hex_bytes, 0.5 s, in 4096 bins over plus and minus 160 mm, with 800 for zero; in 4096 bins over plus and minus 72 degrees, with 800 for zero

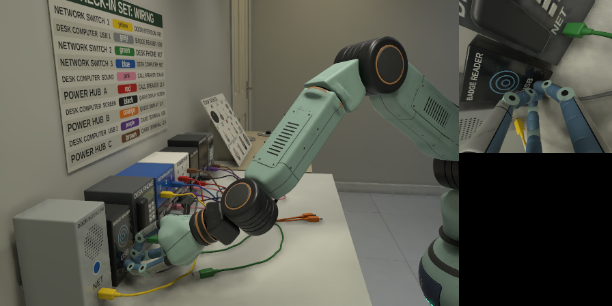R -182 343 627, -84 49 23, 46 87 -16, 3, tips 0 6 141, 11 -1 146, -11 1 148. Base. Camera 381, 0 22 98, 100 1 0

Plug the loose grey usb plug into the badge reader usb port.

800800800800800800C658007088018C086980172E877805800800800
